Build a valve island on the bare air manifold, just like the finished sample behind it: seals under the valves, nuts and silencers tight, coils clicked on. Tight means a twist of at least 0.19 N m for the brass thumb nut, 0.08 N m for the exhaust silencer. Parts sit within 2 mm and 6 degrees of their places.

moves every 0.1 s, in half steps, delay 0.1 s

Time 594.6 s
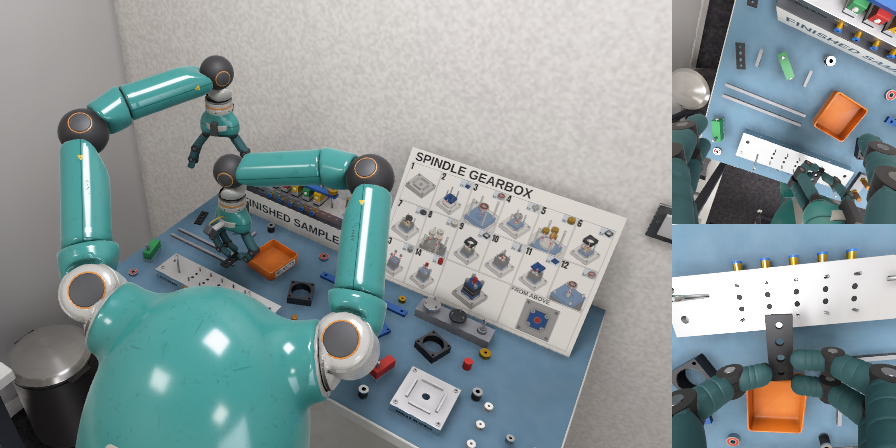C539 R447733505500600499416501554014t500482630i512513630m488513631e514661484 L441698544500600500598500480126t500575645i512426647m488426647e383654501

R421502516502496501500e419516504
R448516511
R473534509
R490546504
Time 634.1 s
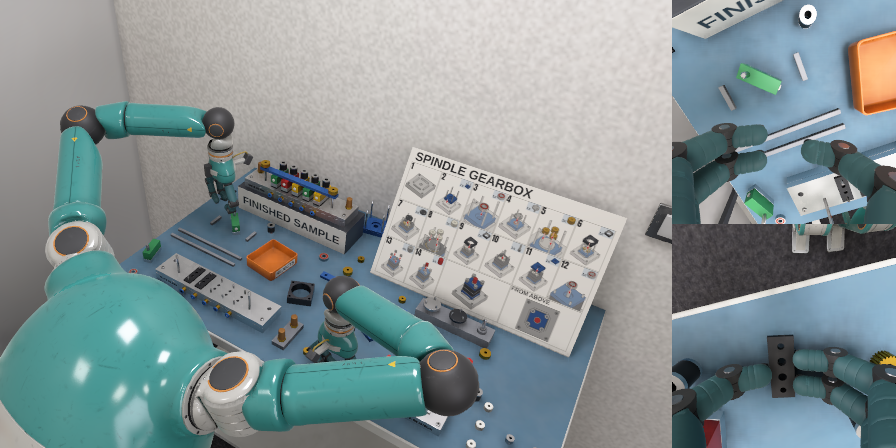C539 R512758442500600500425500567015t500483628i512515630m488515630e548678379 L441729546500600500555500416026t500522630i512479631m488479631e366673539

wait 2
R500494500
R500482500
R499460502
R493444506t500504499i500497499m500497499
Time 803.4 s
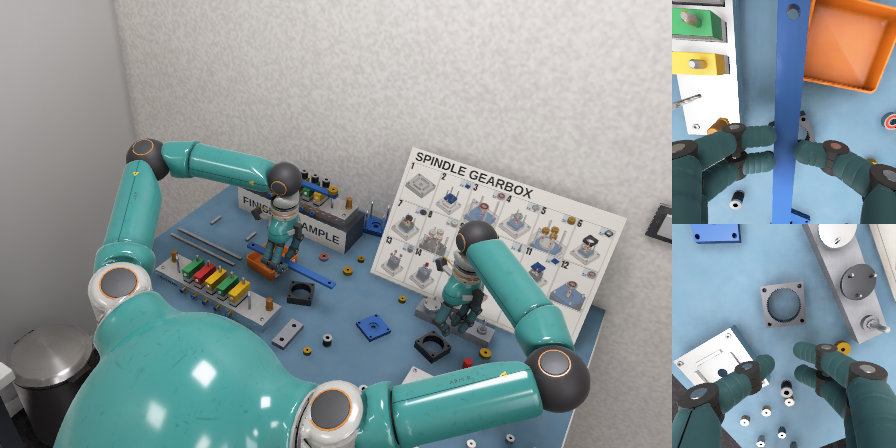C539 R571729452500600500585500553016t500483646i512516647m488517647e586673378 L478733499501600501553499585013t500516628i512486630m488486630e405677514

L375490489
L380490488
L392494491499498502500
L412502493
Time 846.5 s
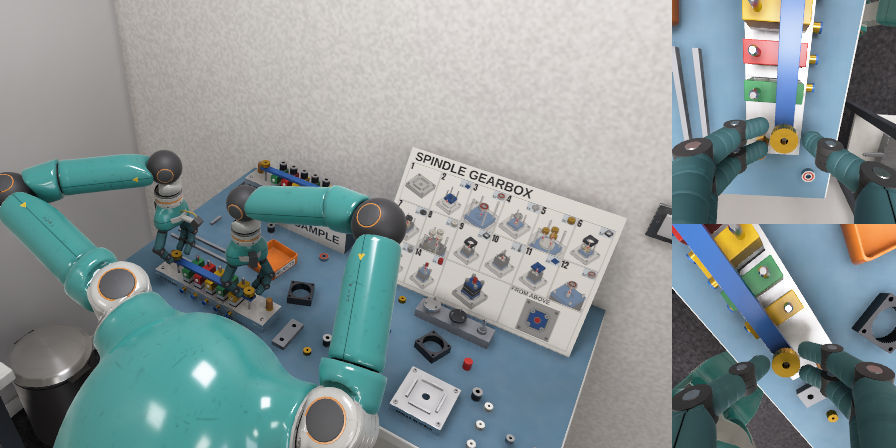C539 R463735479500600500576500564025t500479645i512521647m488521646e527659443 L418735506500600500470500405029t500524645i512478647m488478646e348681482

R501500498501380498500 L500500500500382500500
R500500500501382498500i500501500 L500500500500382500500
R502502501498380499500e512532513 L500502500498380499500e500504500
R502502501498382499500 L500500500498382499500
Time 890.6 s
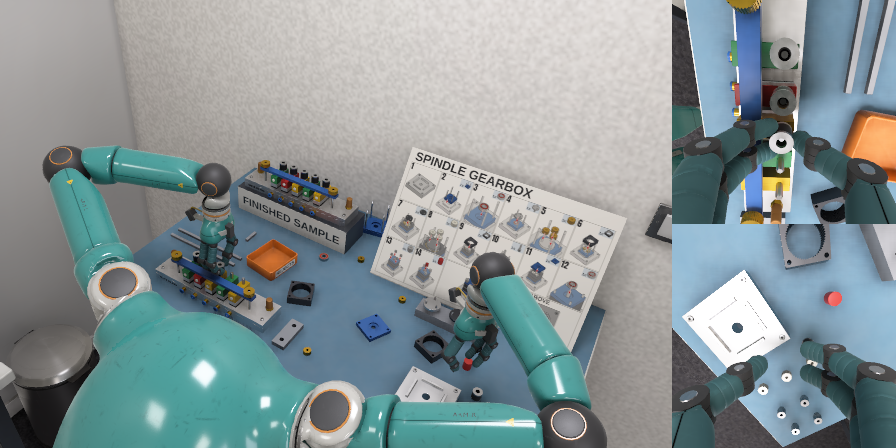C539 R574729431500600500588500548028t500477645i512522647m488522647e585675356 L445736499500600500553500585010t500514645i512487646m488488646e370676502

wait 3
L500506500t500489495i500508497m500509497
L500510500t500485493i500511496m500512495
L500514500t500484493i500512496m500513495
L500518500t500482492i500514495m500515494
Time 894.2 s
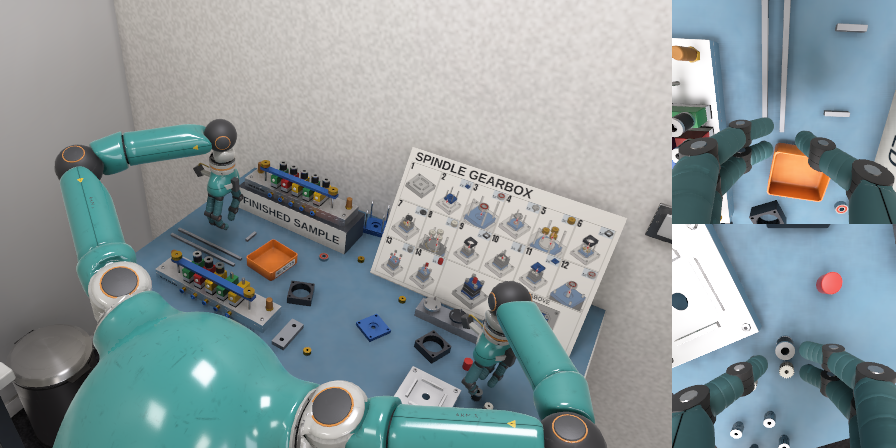C539 R585744429500600500578500562027t500477645i512521647m488521647e586679354 L444729533500600500553500585018t500519645i512483647m488483646e375677505

R500516500
R498530499
R498534499
R500530500502500501500
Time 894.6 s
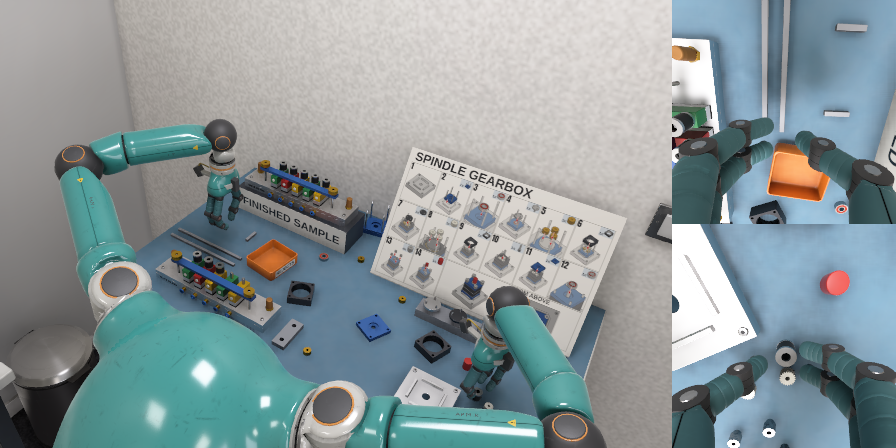C539 R585749429500600500578500562027t500477645i512521647m488521647e586679355 L444729533500600500553500585018t500519645i512483647m488483646e375677505

R500518500
R500506500
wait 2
Rt500504501i500495500m500494500
hold
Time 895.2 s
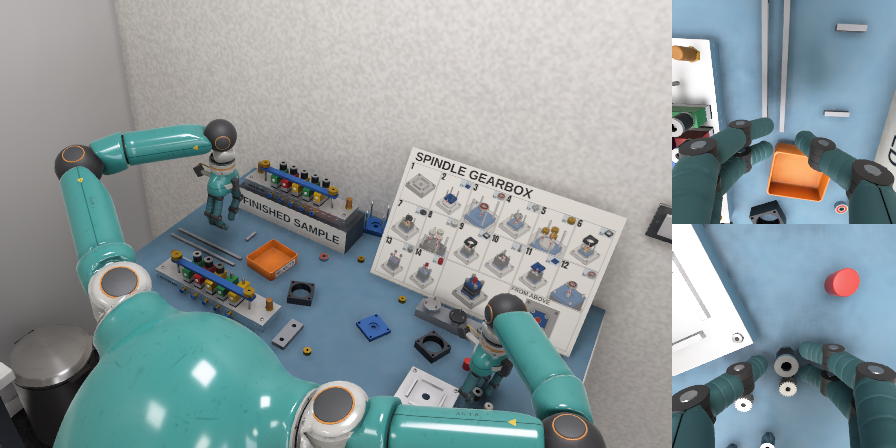C539 R585752429500600500578500562027t500477645i512521647m488521647e586680355 L444729533500600500553500585018t500519645i512483647m488483646e375677505

Rt500504500i500495500m500494499
Rt500506500i500495500m500494500
Rt500506500i500495500m500494500
Rt500505500i500495500m500495500
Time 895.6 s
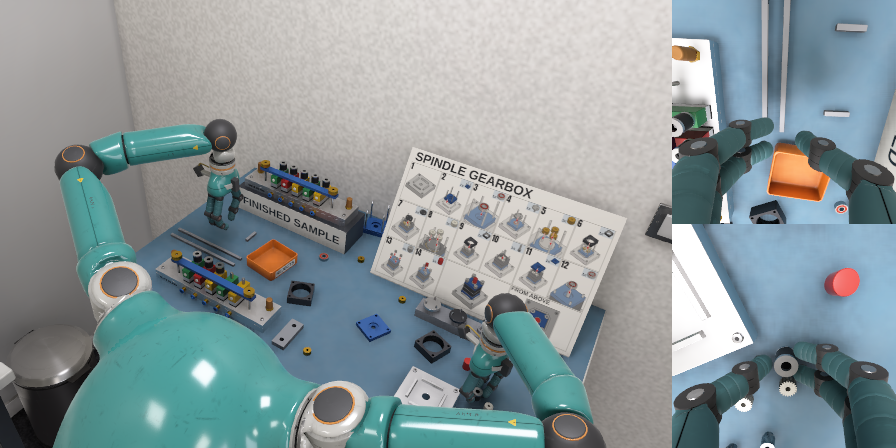C539 R585752429500600500578500562014t500483646i512515647m488514647e586680355 L444729533500600500553500585018t500519645i512483647m488483646e375677505

Rt500500499i500495500m500499500
Rt500504498i500498499m500496498
Rt500509497i500495498m500492497
Rt500512496i500494497m500491497
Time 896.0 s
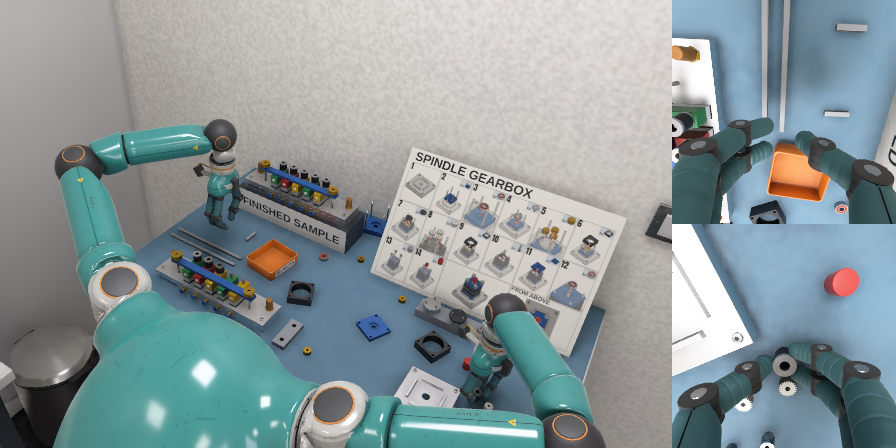C539 R585752429500600500578500562012t500484646i512513647m488512647e586680355 L444729533500600500553500585018t500519645i512483647m488483646e375677505

R500482500m500492497 L489492506
R500450500 L468480520
R491430505 L449468531
R477430510i500493497 L437460539
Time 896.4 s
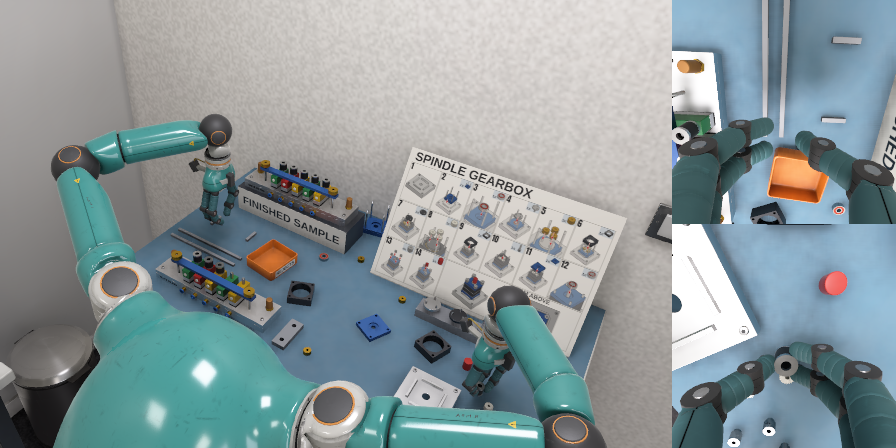C539 R585745429500600501578500562010t500485646i512513647m488512647e586679354 L439726535500600500553500585018t500519645i512483647m488483646e373677504

R451442521 L439462538
R423462536 L451470530
R402472547498500499500e504474566 L468482520
R391476551e500468580 L486492507
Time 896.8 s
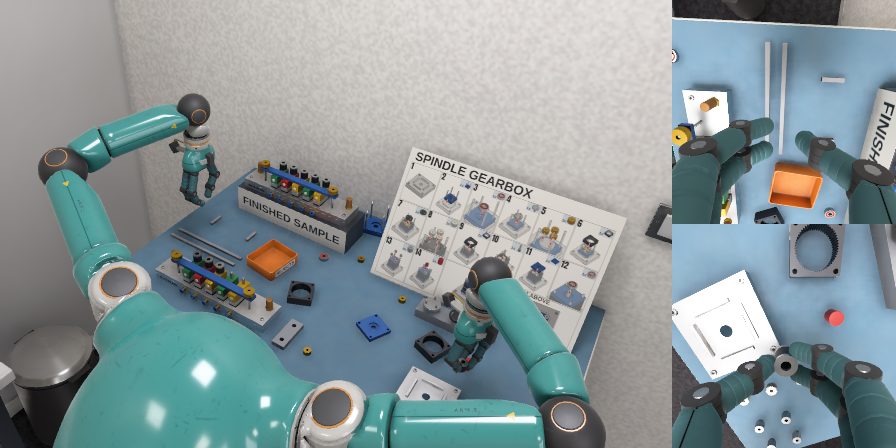C539 R569733437500600500578500562010t500485646i512513646m488512647e586675363 L427719543500600500553500585018t500519645i512483647m488483646e368677501

R400478546e497470578
R418482538m500491496e494476569 L500500500
R445488523t500511495i500492497m500490496e492484546
R477496510
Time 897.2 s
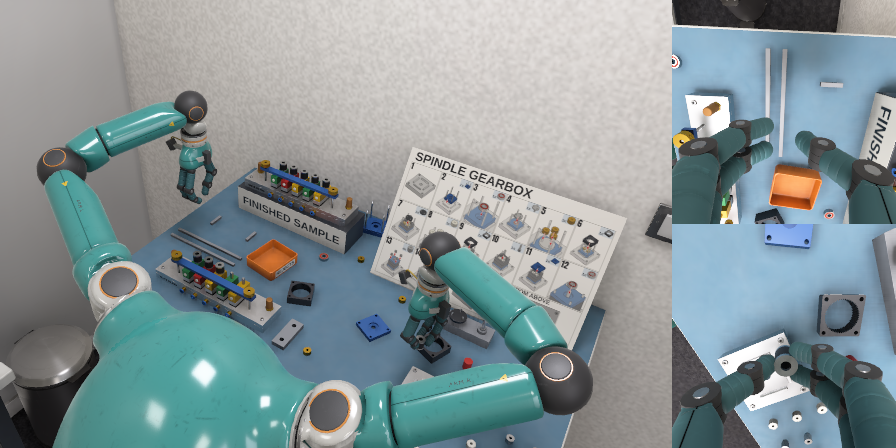C539 R551729445501600500578500562010t500485646i512513646m488512647e585670377 L426719543500600500553500585018t500519645i512483647m488483646e368677500

R495500502
hold
hold
B500501499
B501505495
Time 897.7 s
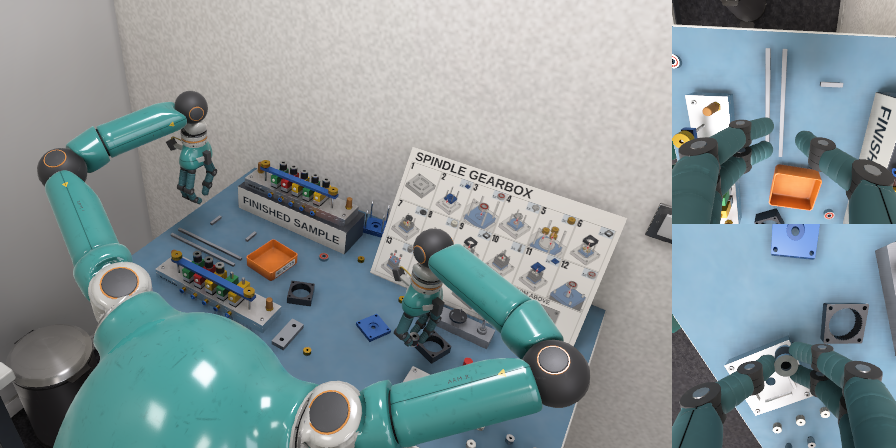C539 R551729445500600500578500562010t500485645i512513646m488512647e585669378 L427718543500600500553500585018t500519645i512483647m488483646e368677501

B501511490
B502516485
B503521481
B504526476
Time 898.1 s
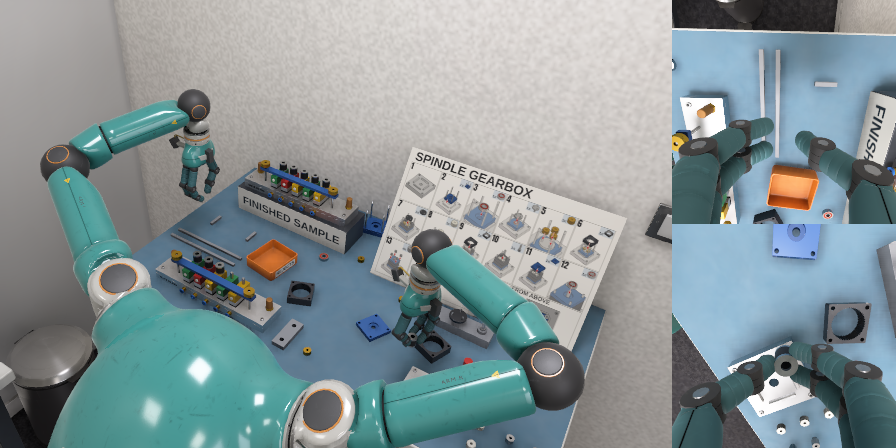C539 R549729445500600500580500560010t500485645i512513646m488512647e582670377 L428718546500600500555500584018t500519645i512483647m488483646e368677505

B504529473
B504532470
B505534467
B505536466
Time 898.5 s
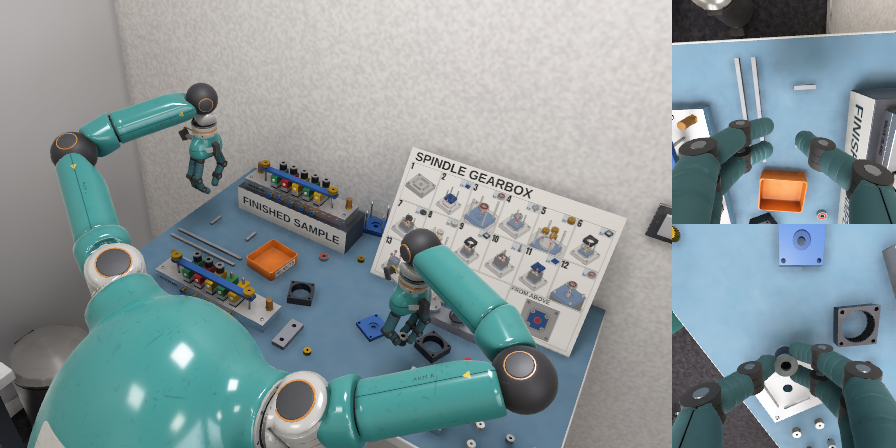C539 R543729445500600500585500553010t500485645i512513646m488512647e568670374 L432718557500600500562500578018t500519645i512483647m488483646e369677524

B505536466
B505536466
B505535467
B505533469
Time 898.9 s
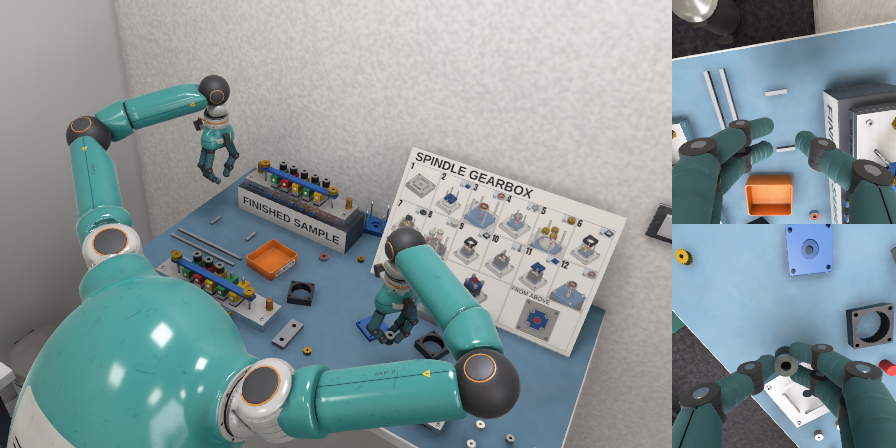C539 R537729445500600500590500544010t500485645i512513646m488512647e554670372 L437718568500600500570500571018t500519645i512483647m488483646e371677542

B504529473
B504526476
B503522479
B502517483
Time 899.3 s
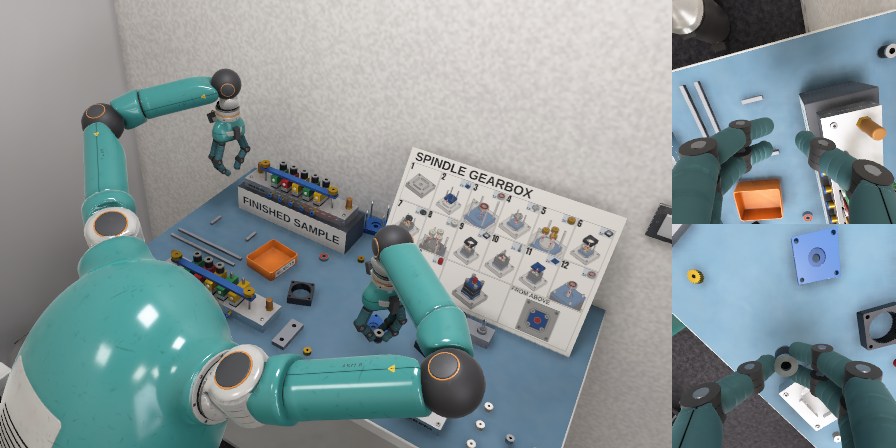C539 R532729446500600500593500536010t500485645i512513646m488512647e544669372 L442718577500600500575500566018t500519645i512483647m488483646e374677555

B501512489
B501506495
hold
hold
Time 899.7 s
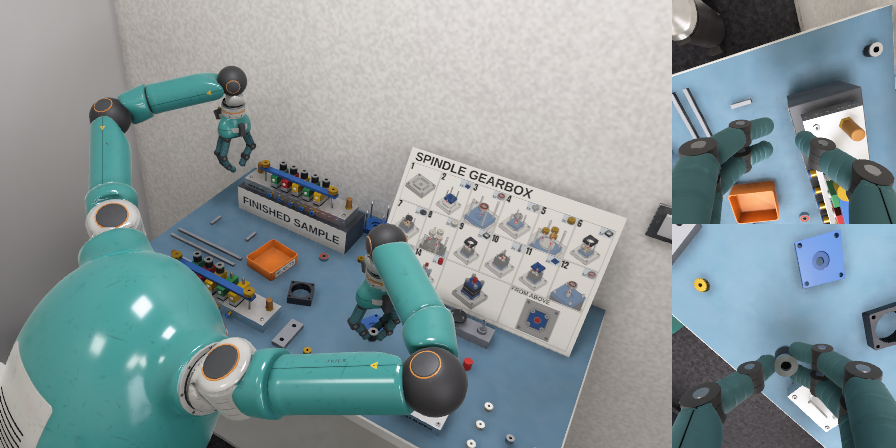C539 R530729447500600500594500534010t500486645i512513646m488512647e541669372 L444719580500600500577500563018t500519645i512483647m488483646e375677559

hold
hold
hold
hold
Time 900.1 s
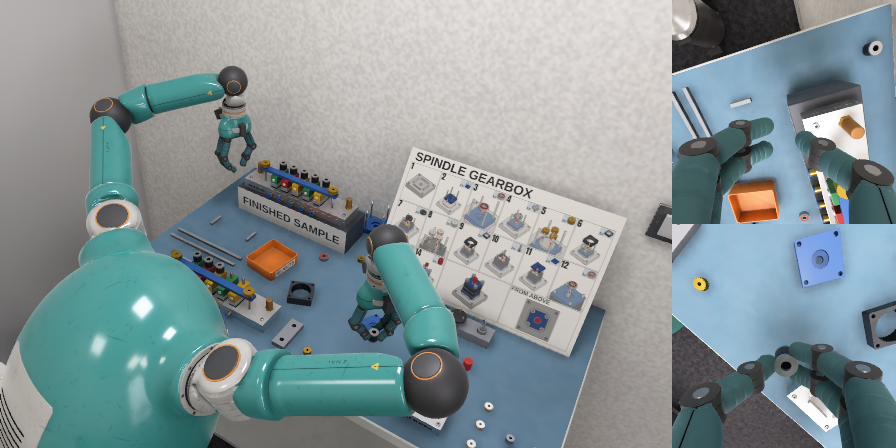C539 R530729447500600500594500534010t500486645i512513646m488512647e541669372 L445718580500600500577500563018t500519645i512483647m488483646e375677559

hold
R467498519
R432494542500502500500
R408492558500504500500
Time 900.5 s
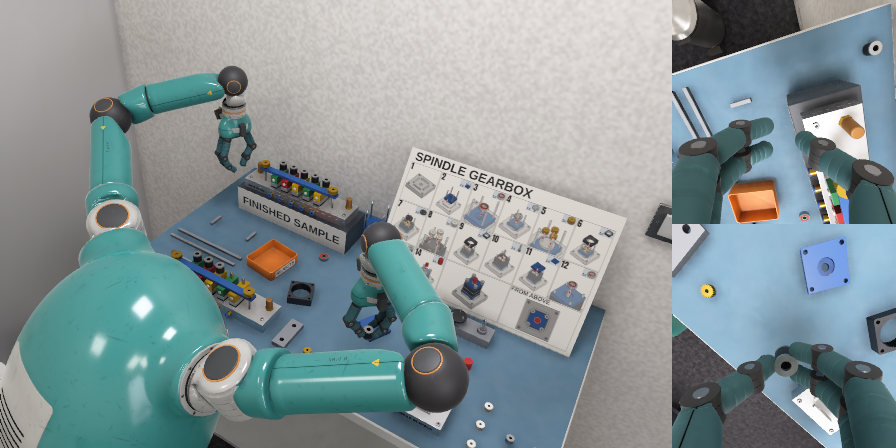C539 R523729451500600500594500533010t500486645i512513646m488512647e542668378 L445718580500600500577500563018t500519645i512483647m488483646e375677559

R395490563500506500500e495464599
R389490567e484456610
R389490567500504500500t500511496i500491496
R389490567t500512496i500490496m500489496
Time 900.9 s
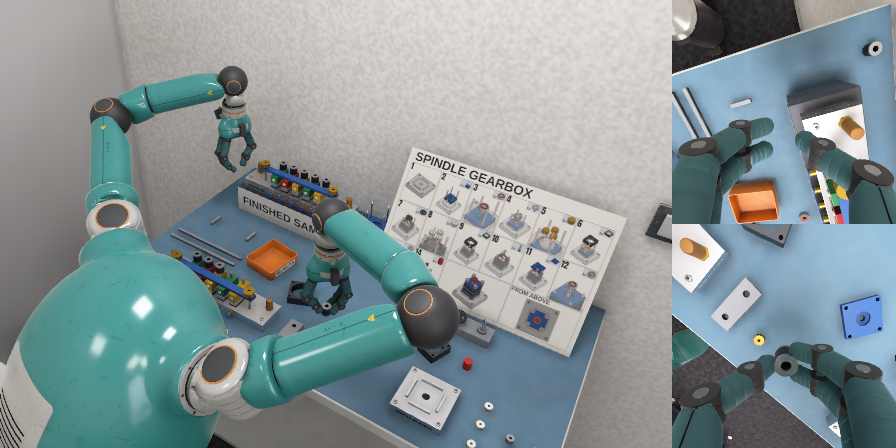C539 R503727463501600500595499530010t500485645i512513646m488512647e540661395 L445718580500600500577500563018t500519645i512483647m488483646e375677559

R390492566501504503500t500512495
R389492567501506503500t500513495e443472611
R389492567e432472606
R390492566500504500500e424478599
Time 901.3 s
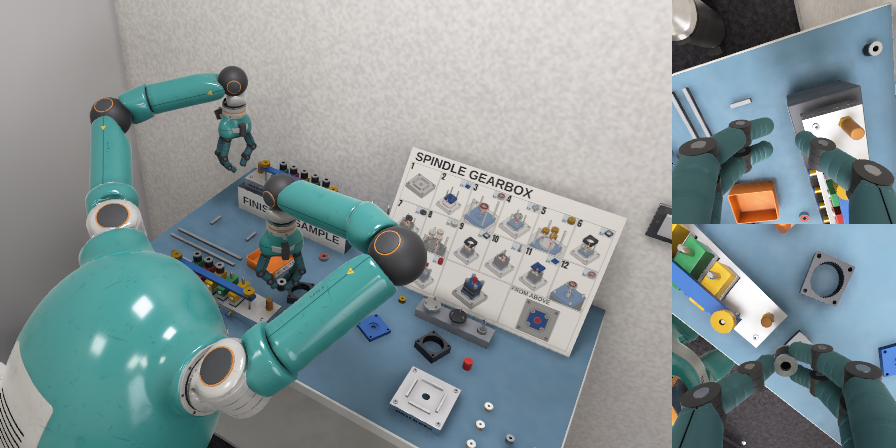C539 R478725478500600499596500527009t500485646i512512646m488512647e530655421 L445719580500600500577500563018t500519645i512483647m488483646e375677559

R390494566502504501500e420486593
R403500558502504501500e424494577
R422504549e435498560
R449520531502502501500
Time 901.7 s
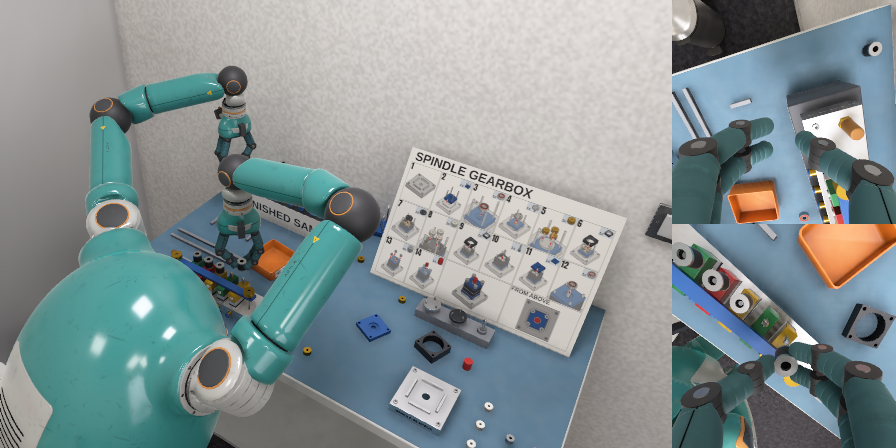C539 R454725492500600499597500524009t500485646i512512646m488512647e510651444 L444719580500600500577500563018t500519645i512483647m488483646e375677559

R474530517
R491524505
hold
R500502500
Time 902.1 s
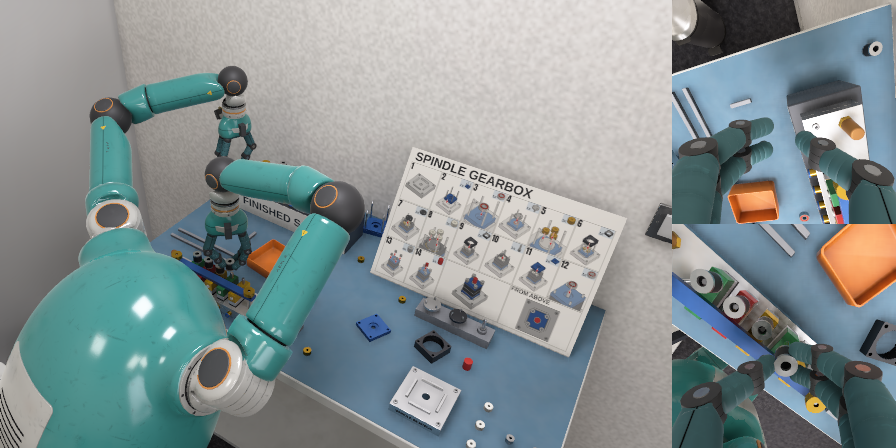C539 R451729494500600500597500524009t500485646i512512646m488512647e507653447 L445719580500600500577500563018t500519645i512483647m488483646e375677559

hold
hold
R503504499
R503508499
R503510499
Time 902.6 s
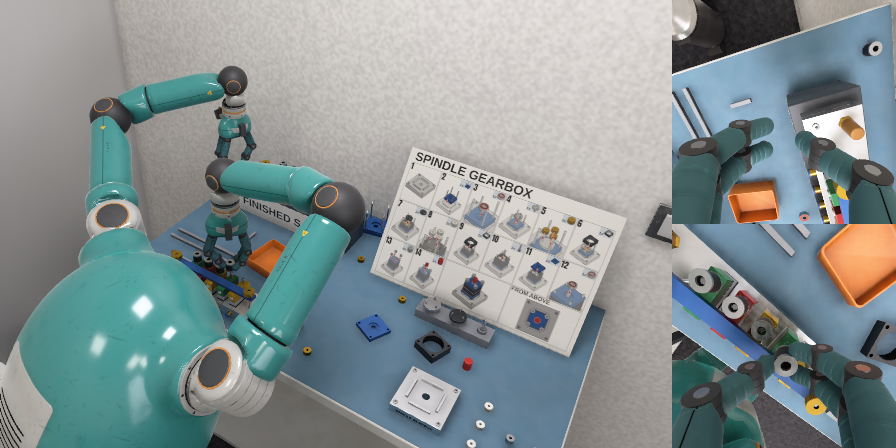C539 R451730494500600500597500524009t500485646i512512646m488512647e507653447 L445719580500600500577500563018t500519645i512483647m488483646e375677559

R503512499
R502512501
R500510500
R500510500
